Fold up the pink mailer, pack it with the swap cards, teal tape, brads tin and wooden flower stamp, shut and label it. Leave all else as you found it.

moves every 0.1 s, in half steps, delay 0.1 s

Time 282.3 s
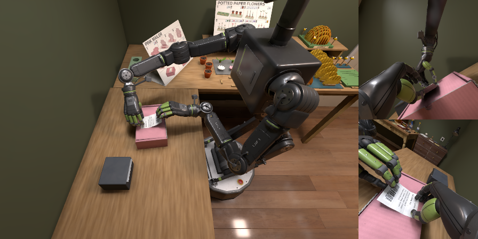C551 R458665382521598495508493401029t515525625i521569626m504570626r487570622l473572609e505610446 L483656386416553487552585508025t513473624i520434626m504434625r488433622l472431609e572664326

Rm500499500 L502500501t502500500
L500500500
Rt496496500
Rm500499500 L486500498e486494496
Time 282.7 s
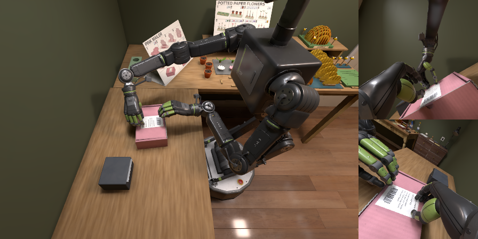C551 R458665382522598495508494401030t515525624i521569626m504570626r487570622l473572609e505610446 L484656386416553487552585508024t515472624i520434626m504434625r488433622l472431609e572664326

L459500493
L440504491
L436510492
L445514491
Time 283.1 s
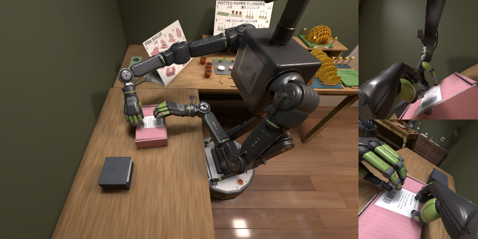C551 R458665382521598495508493401030t515524624i521569626m504570625r487570622l473572609e505610446 L477656385416553487553585508024t515472624i520434626m504434625r488433622l472431609e568663327

Rr501500500 L457518494
Rt496496501 L469520495
L482522496e489494500
L498518499
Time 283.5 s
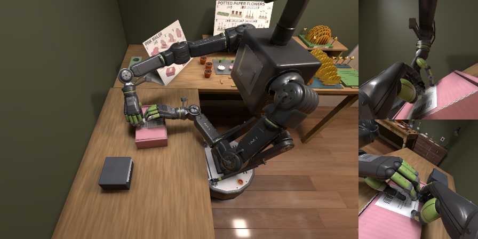C551 R458665382521598495508493401030t515524624i521569626m504570626r488570622l473572609e505610446 L466661384416553487553585508024t515472624i520434626m504434625r488433622l472431609e563661328

Rr499500500 L514510502
Rm500499500 L526506505
Rm500499499 L533502506t500506501
L533502506
